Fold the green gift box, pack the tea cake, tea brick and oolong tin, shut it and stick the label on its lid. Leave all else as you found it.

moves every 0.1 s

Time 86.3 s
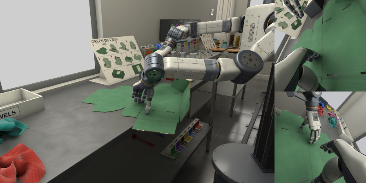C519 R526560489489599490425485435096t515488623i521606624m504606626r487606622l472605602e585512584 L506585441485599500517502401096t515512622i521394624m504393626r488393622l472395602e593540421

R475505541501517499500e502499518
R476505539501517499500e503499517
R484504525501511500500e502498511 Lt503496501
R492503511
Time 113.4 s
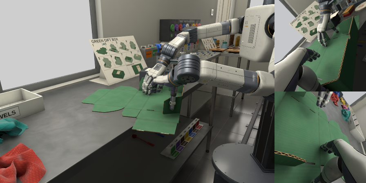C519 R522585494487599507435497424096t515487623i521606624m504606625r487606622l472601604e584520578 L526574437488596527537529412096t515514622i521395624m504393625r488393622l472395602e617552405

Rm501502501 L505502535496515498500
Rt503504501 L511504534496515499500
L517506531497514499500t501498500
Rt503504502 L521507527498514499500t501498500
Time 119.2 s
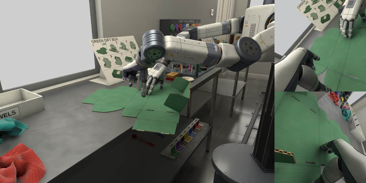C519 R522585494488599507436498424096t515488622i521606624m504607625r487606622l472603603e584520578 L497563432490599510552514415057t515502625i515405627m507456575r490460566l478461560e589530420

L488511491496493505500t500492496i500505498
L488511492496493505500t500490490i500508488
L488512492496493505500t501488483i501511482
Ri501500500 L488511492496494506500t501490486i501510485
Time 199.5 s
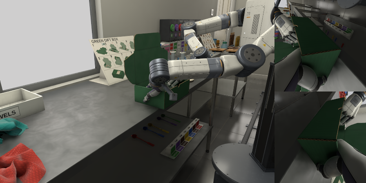C519 R546583502454577545433504426004t513542622i521560623m505561624r488562621l473561609e581514576 L511583456445574539434489426004t515473623i522453624m505455624r488448620l473451609e597536427

R500527503
R500532503
R500533504i499490496m500493497
R496503499500500499500 L496504499
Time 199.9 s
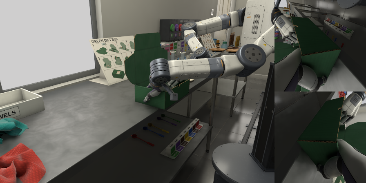C519 R546584502456578544433503426004t510540622i520559623m505560624r488561621l473561609e581515576 L511583455444574539434489426004t515473623i522454624m505455624r488448620l473451609e597536427

R495503500i500491497
hold
R499504500 L500504500
hold
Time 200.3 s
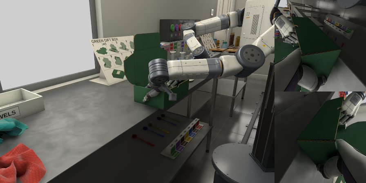C519 R545583502456579544432504426004t512541622i521559623m505560624r488561621l473561609e581515577 L510583455445574539434490426004t515473623i522454624m505455624r488448620l473451609e597536426

Rt507527486 L499503500
L500496500
L500489500500500500500
R497504501501498502500 L501489500500498500500t505470489i497517491m500510494
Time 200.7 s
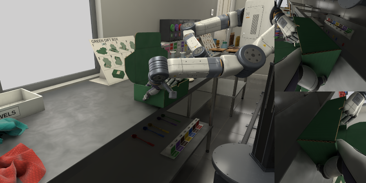C519 R545583502456578544433503426004t512541622i521560623m505560624r488561621l473561609e581515577 L510580455445574538434489425004t515473623i522454624m505455624r488448620l473451609e598536426

R495504503501496501500 L501494500500497500500
R492504506501494501500 L502499499501495500500
R489504507501493501500t505527487i499489496 L502501499501494500500t505469488m501509495
R487504509501493501500 L503502499501493500500
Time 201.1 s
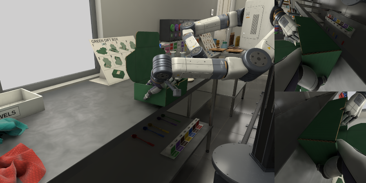C519 R542583503452578540439503421004t512541622i521560623m505560624r488561621l473560609e581514580 L511580454442574533441489420004t515473623i521454624m504455625r488448620l473451609e601539423

R487504509501492500500 L504500500501492500500
R486504509501491500500e500492513 L505501500501491500500
R486504509501490500500 L505501500501491500500
R485503509501490501500 L505500500501491500500
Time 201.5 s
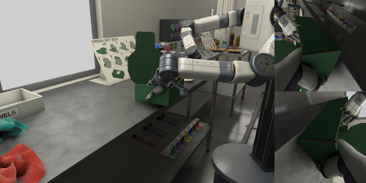C519 R537583506448578534450504414004t512541622i520560623m505560624r488561621l473560609e581511586 L513580453438574526451489413004t515473623i521454624m504455625r488448620l473451609e607543419

R485503509501490501500 L505500501501491500500
R484503509501490501500 L505500501501491500500
R484503508501490500500 L505501501501490500500
R484503507501490500500 L506501501501490500500
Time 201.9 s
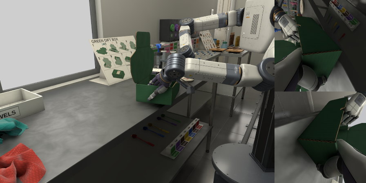C519 R532583508444578527462504408004t512541622i520560623m505561624r488561621l473560609e582508591 L515580453435574517464490407004t515473623i521454624m504455625r488448620l473451609e613546416

R485503506501490501500 L506500502500491501500
R486503506500491501500 L505500502500491500500
R486503506500491501500 L505500503501492500500
R487503505501492500500 L504501503501492500500
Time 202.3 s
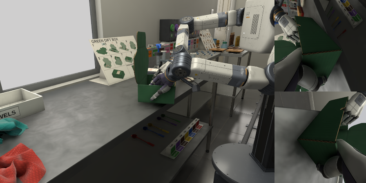C519 R527583510440578519474504403004t512541622i520560623m505561624r488561621l473560609e582506594 L517580453434574508476489404004t515473623i521454624m504455625r488448620l473451609e618549414

R488503504501492500500t504526486 L504501502501493501500
R489503503500493501500 L504500502501494501500
R491502502500495501500 L503500502501495500500
R493502502500497501500
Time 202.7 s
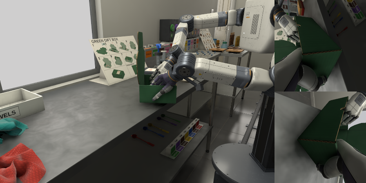C519 R523583511439578514482504402004t511541622i520560623m505561624r488561621l473560609e582503595 L519580453433574503484490402004t515473623i521454624m504455625r488448620l473451609e622551412

L500500502
hold
Lt504469488i498515492m501509494
hold
Rt502515494i500493498m500496499r500499500 L500500501500500501500t502482495i499509496m500505497
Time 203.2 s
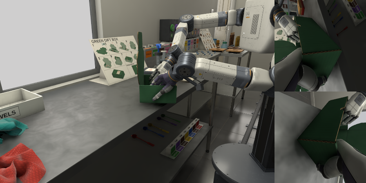C519 R523583511439578514483504402004t511541622i520560623m505561624r488561621l473560609e582503595 L519580453433574503485490402004t514473623i521454624m505455625r488448620l473451609e622551412

Rt500501500i500499500m500499500r500499500 L500499501t500498500i500501500m499501500
R499501500t500498500i500502500m500502500r500502500l500502500 Lt500502500i500498500m500498500r500498500l500498500
R499501500501500500500t500498500i500503500m500503500r500503500l500504500 L499498501t500503500i500496500m500496500r500496500l500496500
R500493500r500503500l500503500e499490499 L500491500t500507499i500487500m500487500r500491501l500489500
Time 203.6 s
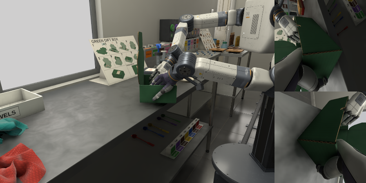C519 R523583511439578514483505402010t511538622i520563624m505563624r488563621l473563609e582502594 L519579454433574503485489402011t515477624i522451624m504452625r488445620l473448609e622551412

R503478499r500501500e499477501 L503476499t500509500i500479501m500484501r500490501l499484500
R506465499m500499500 L505464499t500505501i499483501m501489500r500489501l500488500
R507458499t500498500i500498500l500501500 L506458499t500498501i499492501m500490500r500492501l500492500
R507459499i500496500 L507459499t500492500m500493500l500494500
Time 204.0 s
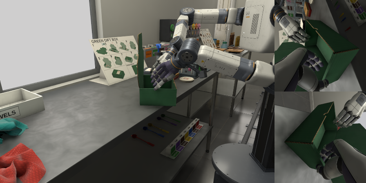C519 R525569511439578514483505402010t511537622i520562624m505563624r488564621l473564609e582492596 L521565453433574503485489402033t515481624i521432626m504435625r488433621l472433609e621547409

R506459499l500501500 L506458499t500492500l500496500
R505468499t501496500i500499500m500501500l500502500 L505467499
R503482499t503495501i500503501r500501500l499502500 L502482499
Rt503495501l499502500
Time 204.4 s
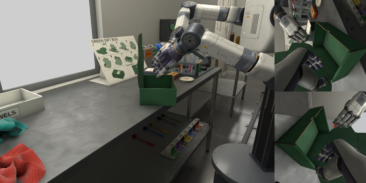C519 R527558510439578514483505402015t513533623i520562624m505563624r488564621l473566609e583482597 L522554453433574503485489402028t515475624i521433626m504432625r488432621l472430609e620543406

Rt502496502i501503501m500501501
Rt501497501r500501501
Ri500502501 L500500501
hold
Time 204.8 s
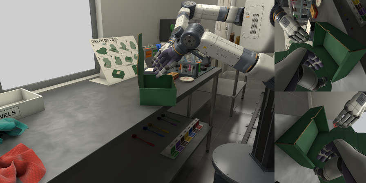C519 R527558510439578514483505402020t514529624i521565626m505564625r488566622l472567609e583482597 L522554453433574503485490402028t515475624i521433626m504432625r488432621l472430609e620543406

R501499500
R501499501
hold
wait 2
R500499500 L500499500
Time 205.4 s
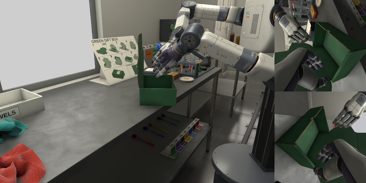C519 R527558511439578514483505402021t514529624i521565626m505564625r488566622l472567609e583482597 L522554453433574503485489402028t515475624i521433626m504432625r488432621l472430609e620543406

R500493500e500491499 L500494500e499492498
R500485500e500482499 L500485500e500483498
R501477500e500476499 L500477499e500476499
R501475500e500475500 L501474499e500475500
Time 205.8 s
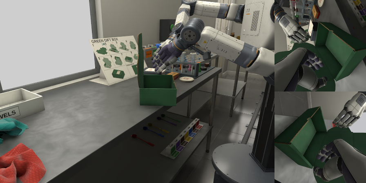C519 R527552511439578514483505402021t514529624i521565626m505564625r488566622l472567609e583475597 L522548453433574503485490402028t515475624i521433626m504432625r488432621l472430609e620537406

R500477500e500477500 L500477500e500476500
R500482500e500482500 L500483500e500481500
R500491499e500490500 L499491500e500489500
hold
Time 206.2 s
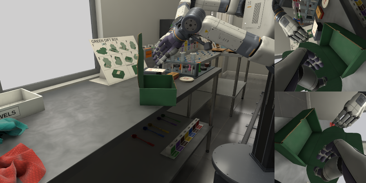C519 R527545511439578514483505402021t514529624i521565626m505564625r488566622l472567609e583468597 L522541453433574503485489402028t515475624i521433626m504432625r488432621l472430609e620529406

hold
hold
hold
R505499504497509498500t501491500i500509500m499510500r500509500l500509500 L504497496504494498500
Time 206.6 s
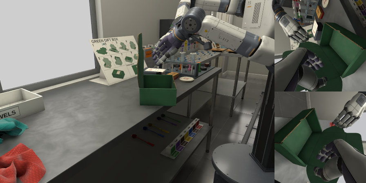C519 R527545511439578515482504402021t514529624i521565626m505565625r488566622l472568609e583468597 L522541453433574503485490402028t515475624i521433626m504432625r488432621l472430609e620529406

R512499508495518495500t501479500i500521500m499521500r500521500l500521500 L507495491509488495500
R521499515493523494500t500469500i500530499m500527500r500531500l497528497 L509494488511485494500
R528498519493523494500t500469499i500531498m500531500r500531499l499525493e505509518 L509494489510485494500
R532499523493523494500r500520499l501514494e506506518 L509493490510485495500
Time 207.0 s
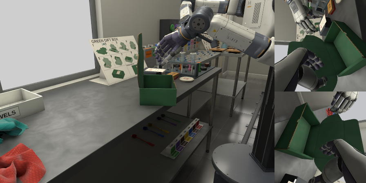C519 R537545517452584524453498412092t515494624i521602625m504600626r488602622l471599605e584473602 L526538449439579500505505400028t515475624i521433626m504432625r488432621l472430609e625530403

R534499524493523494500t500490498m500512499l502507496e506504515 L508493490510485495500
R534500524494523493500 L508494489511485495500
R534500524494523493500 L508494489511485494500
R534502525494523493500 L508494488511484494500
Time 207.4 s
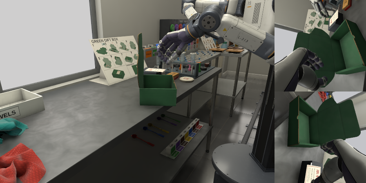C519 R551545527469591528427496432096t515488623i521606624m504606625r488606622l473602603e587475609 L529536444445583500527519406028t515475624i521433626m504432625r488432621l472430609e631532401

R535505526494523494500 L508494489510485494500
R535515526494521494500l499502499 L508494489510485495500
R534525525495518495500e506519512 L508494489510485495500
R531535522497514496500e505523509 L508494489510485495500
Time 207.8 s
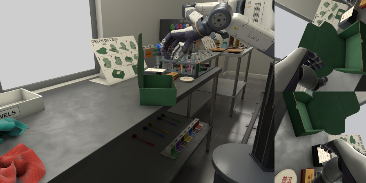C519 R566552538483595527411497455096t515488623i521606624m504606625r488607622l472604602e590481616 L533534440451587502548529417028t515475624i521433626m504432625r488432621l472430609e636532398

R527540520498510497500e506527508 L508494489510485495500
R526543518498508497500e508531510 L508494488510485494500
R524541517498507497500e509530508 L508494488511485494500
R516527511499505498500e505517505 L508494488511485494500
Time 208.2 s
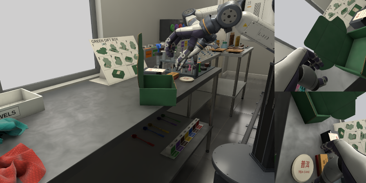C519 R576569545490596526406500466096t515488623i521606624m504606625r488606622l472604602e593493619 L537531435457590505567535435028t515475624i521433626m504432625r488432621l472430609e641533397

Re502507502 L509495489510485495500
L509494488510484494500
R500500500 L508494488510485494500
L508494488510485495500
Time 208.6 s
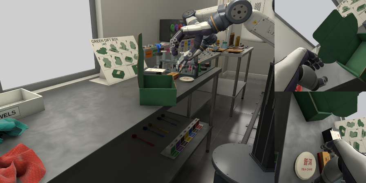C519 R577570546490596526406500466096t515488623i521606624m504606625r488607622l472604602e593495620 L540529430463592510582538456028t515475624i521433626m504432625r488432621l472430609e645534397

L508495490510486495500
R500500500 L505497493506491497500
L502499497502496498500
hold
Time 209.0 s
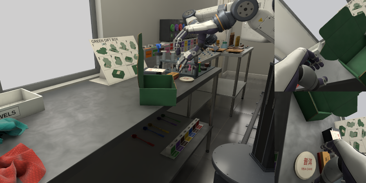C519 R577570546491596526406500466096t515488623i521606624m504606625r488607622l472604602e594495620 L542528428465593513587537468028t515475624i521433626m504432625r488432621l472430609e648535397

L499500501500500500500
hold
R500506500 L500500500
R500516499
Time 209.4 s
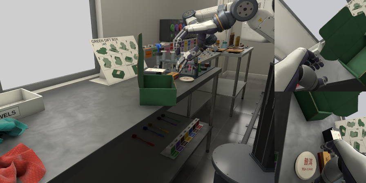C519 R577571546491596526406500466096t515488623i521606624m504606625r488607622l472604602e594495620 L542528428465593513587537468028t515475624i521433626m504432625r488432621l472430609e647535397

R500524499
R500527500e500514495
R500524500e500512495
R500517500e500508497
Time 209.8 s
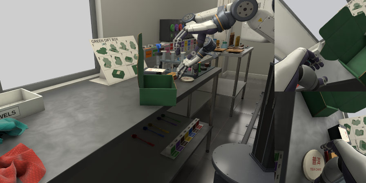C519 R577581545491596526406500466096t515488623i521606624m504606625r488607622l472604602e594501618 L542528428465593513587537468028t515475624i521433626m504432625r488432621l472430609e647535397

R500511499
R500509500
R500508500
hold
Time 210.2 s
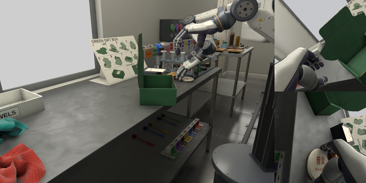C519 R576585545491596526406500466096t515488623i521606624m504606625r488607622l472604602e594503617 L542528428465593513587537468028t515475624i521433626m504432625r488432621l472430609e647535397

hold
hold
Rt500516501i500488501m500488500r500488500l500491505
hold
Rt500508501i500487500m500488500r500489500l501491504
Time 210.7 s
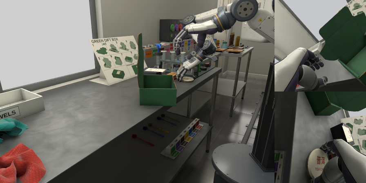C519 R576585545490596526406500466085t515498624i521598625m504598625r488597622l472597606e594503617 L542528428465593513587537468028t515475624i521433626m504432625r488432621l472430609e648535397

Rt500503501i500499501m500501500r500497500l501498501
Rt500508501i500498501m500500501
Rt500516501i500497501
Rt500514501i500493501m500497500
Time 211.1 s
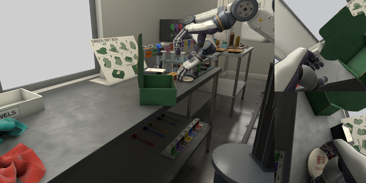C519 R576585545490596526406500466084t515500624i521598625m504599626r488593622l473595607e594503617 L542528428465593513587537468028t515475624i521433626m504432625r488432621l472430609e647535397

Rt500513501i500491502m500494500r500499500l500499501
R499489499500499500500
R497469496500496500500i500490501e497479505
R492458488500493500500i500491501e493470501
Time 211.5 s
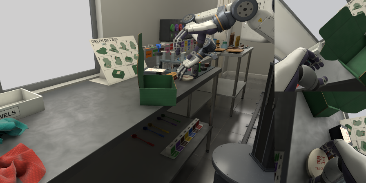C519 R576580545490596526407500464083t515500625i521597626m504598626r488593622l473594607e593500618 L542528428465593513587537468028t515475624i521433626m504432625r488432621l472430609e647535397

R484459477500491500500e489472490
R478466467500490500500e485474482
R474471463500489500500
R472476460500488500500
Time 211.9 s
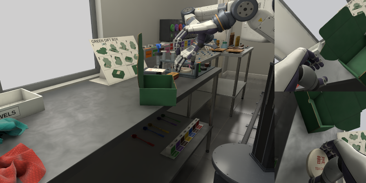C519 R568565533486596524412500452083t515500625i521597626m504598626r488593622l473594607e588489612 L542528428465593513587537468028t515475624i521433626m504432625r488432621l472430609e648535397

R472481459500488500500
R472487459500489500500e487488471
R470492458499489500500e488491467
R469496457499490500500
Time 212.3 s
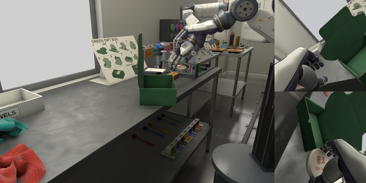C519 R556560516483596522421500438083t515500625i521597626m504598626r488593622l473594607e583484600 L542528428465593513587537468028t515475624i521433626m504432625r488432621l472430609e647535397

R469498456499490500500 L500500500
R470499457500490501500
R470499457500489501500
R470498457499489501500e495500463
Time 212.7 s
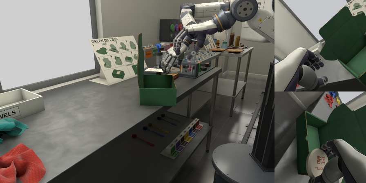C519 R544559498480596519431500427083t515500625i521597626m504598626r488593622l473594607e580485585 L542528428465593513587537468028t515475624i521433626m504432625r488432621l472430609e648535397

R470499457499490500500e497501462
R470499457500490500500e499502459
R470498457500490501500e501513458
R471504460499490501500e504527461
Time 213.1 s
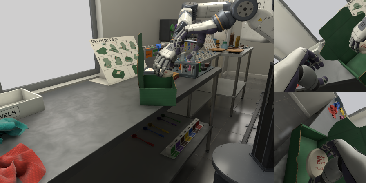C519 R531558480477596516442500418083t515500625i521597626m504598626r488593622l473594607e579486568 L542528428465593513587537468028t515475624i521433626m504432625r488432621l472430609e647535397

R475514465499491500500e508537463
R482523476500494500500e511539470
R491529489e511536482
R498531498500499501500e510532494
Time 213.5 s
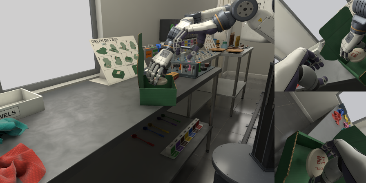C519 R524565469477596514450500413083t515500625i521597626m504598626r488593622l473594607e583501556 L542528428465593513587537468028t515475624i521433626m504432625r488432621l472430609e647535397

R500530502e509528497
R501529501e510527495
R500529501e510524493
R500525500i498492501m501495500
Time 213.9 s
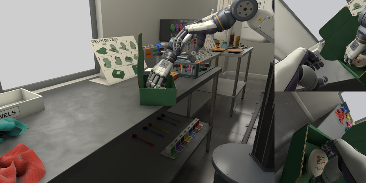C519 R524577470476596514450500413083t515500625i521597626m504598626r488593622l473594607e587511554 L542528428465593513587537468028t515475624i521433626m504432625r488432621l472430609e648535397

R500517500
R501510500
R500508501
R500507500
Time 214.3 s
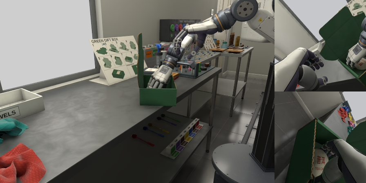C519 R524583470476596514450500413082t515500625i520597625m504598626r488593622l473594607e589514552 L542528428465593513587537468028t515475624i521433626m504432625r488432621l472430609e648535397

hold
hold
hold
Rt500510501i500494501m500497500
Rt500503500i500498500m500499500
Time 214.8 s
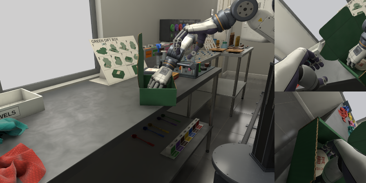C519 R524584469476596514450500413083t515500625i520597625m504598626r488593622l473594607e589515551 L542528428465593513587537468028t515475624i521433626m504432625r488432621l472430609e648535397

Rt500499500i500501500m500501500r500501500l500501500
Rt500497500i500503500m500503500r500504500l500503499
Rt500495500i500505500m500505500r500506500l500505498
Rt500492499i500506499m500507500r500509500l500510495
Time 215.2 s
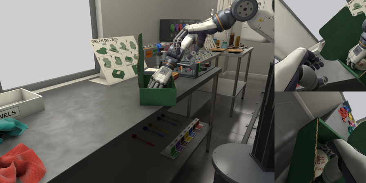C519 R524584469476596513450500413090t515496624i521601625m504601626r488596622l473597606e589515551 L542528428465593513587537468028t515475624i521433626m504432625r488432621l472430609e648535397

Ri500503500m500503500r500508500l499508496
Rl499504498
R500497501500501500500
R500479500499504500500
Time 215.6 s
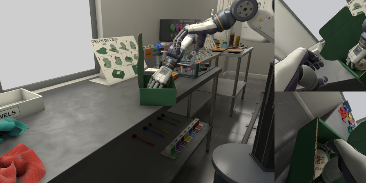C519 R524583470476596514450500413096t515490623i521604625m504605626r488604622l472604602e589515552 L542528428465593513587537468028t515475624i521433626m504432625r488432621l472430609e648535397

R500459501498508500500
R502448504498512499500
R505449509498515499500e489477521
R513462522497518499500e489484529
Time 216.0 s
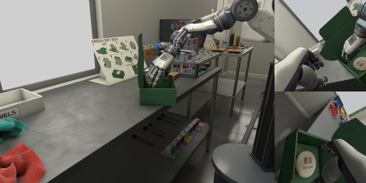C519 R525565471478597514437498422096t515489623i521604625m504605626r488604622l472604603e584507558 L542528428465593513587537468028t515475624i521433626m504432625r488432621l472430609e648535397

R520478535496521499500e493494540
R525491544495523498500
R526496547495524498500
R527500547496524498500
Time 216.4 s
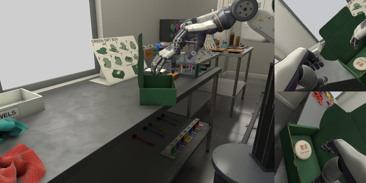C519 R534559487484598513417494445096t515489623i521604624m504605626r488604622l472604603e583508575 L542528428465593513587537468028t515475624i521433626m504432625r488432621l472430609e648535397

R528501546497523498500l500499500
R528501546497523498500e507508534
R527501547496523498500
R527501548496524498500l500499501
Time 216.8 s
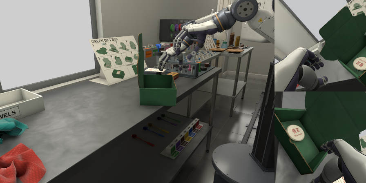C519 R545558506490599512403493475096t515489623i521604624m504605626r488604622l472603603e586512590 L542528428465593513587537468028t515475624i521433626m504432625r488432621l472430609e648535397

R528501548496524498500
R528501547497524498500e514510530
R528501547497523498500l500501500e515509530
R526502548496523498500e517509530
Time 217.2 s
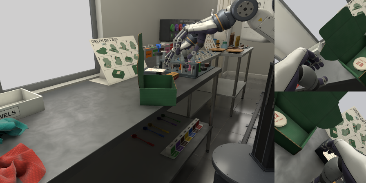C519 R556558525494600508401494508096t515489623i521604624m504605626r488604622l472602604e592516603 L542528428465593513587537468028t515475624i521433626m504432625r488432621l472430609e648535397

R523504550496524498500e520511531
R513508551496523498500e522508532
R503513551497522498500e523506532
R493517550497521498500e523504530
